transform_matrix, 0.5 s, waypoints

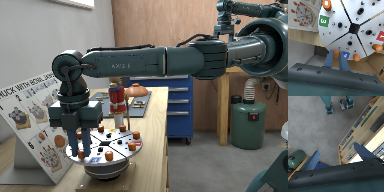R 402 -110 283, 0 0 -100, 0 100 0, 110. L 196 784 129, 7 -2 -100, -72 -70 -3, 19. Base. Camera -327 993 403, 76 -60 -26, -63 -78 -6
right matrix: -1.000 0.003 0.000 0.402 0.003 1.000 0.002 -0.110 0.000 0.002 -1.000 0.283; gripper: 0.110
left matrix: 0.696 -0.715 0.067 0.196 -0.716 -0.698 -0.025 0.784 0.065 -0.031 -0.997 0.129; gripper: 0.019
base: 0.000 0.000 0.000

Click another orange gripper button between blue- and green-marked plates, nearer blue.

right matrix: -1.000 0.003 -0.001 0.402 0.003 1.000 0.001 -0.108 0.001 0.001 -1.000 0.283
left matrix: 0.695 -0.716 0.061 0.195 -0.716 -0.698 -0.027 0.785 0.062 -0.025 -0.998 0.111; gripper: 0.000
